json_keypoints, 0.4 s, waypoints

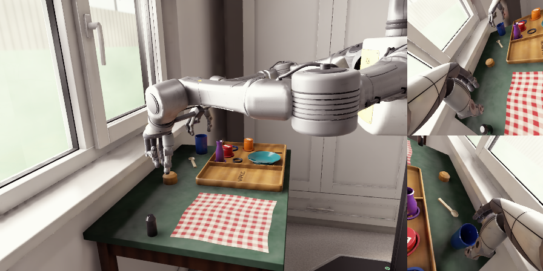R 758 -222 860, 0 0 -100, 76 65 0, 72, tips 11 7 134, 25 95 136, 6 95 135, -11 44 71. L 692 354 926, 0 -1 -100, -68 73 -1, 42, tips 14 -22 134, 26 -80 135, 6 -80 135, -11 -43 72. Base. Camera 358 1071 1242, 27 -92 -29, -96 -27 -5
{"right": {"points": [757.8, -222.3, 980.4, 722.4, -252.2, 860.4, 792.9, -192.5, 860.4], "thumb": [11.4, 6.5, 133.9], "index": [25.3, 94.9, 135.8], "middle": [6.4, 95.4, 135.4], "ring": [-10.9, 43.6, 71.3]}, "left": {"points": [692.3, 355.3, 1046.4, 671.1, 377.2, 926.2, 713.6, 331.7, 926.5], "thumb": [13.8, -21.6, 134.0], "index": [25.6, -79.9, 135.3], "middle": [6.5, -80.2, 135.3], "ring": [-10.6, -43.4, 71.9]}, "base": [0.0, 0.0, 0.000]}

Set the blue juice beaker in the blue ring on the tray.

{"right": {"points": [757.5, -222.2, 979.8, 722.2, -251.9, 859.8, 792.5, -192.3, 859.8], "thumb": [11.4, 6.0, 134.1], "index": [25.3, 94.7, 135.8], "middle": [6.5, 95.2, 135.4], "ring": [-11.1, 43.6, 71.8]}, "left": {"points": [710.4, 427.2, 1030.5, 690.3, 451.1, 910.5, 730.8, 403.8, 910.5], "thumb": [14.0, -21.5, 134.0], "index": [25.7, -79.9, 135.3], "middle": [6.5, -80.8, 135.3], "ring": [-10.6, -43.4, 72.1]}, "base": [0.0, 0.2, 0.000]}
